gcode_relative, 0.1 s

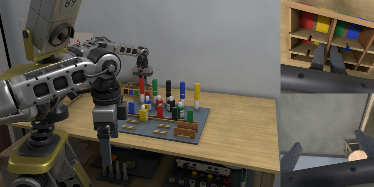R 301 -364 1127, 0 0 -100, 0 100 0, 110. L 323 689 872, 0 0 -100, -95 31 0, 13. Base. Camera 423 -987 1524, -7 92 -38, 100 6 -4

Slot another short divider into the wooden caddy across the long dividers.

T2 G91 G1 X0.0 Y0.0 Z8.0
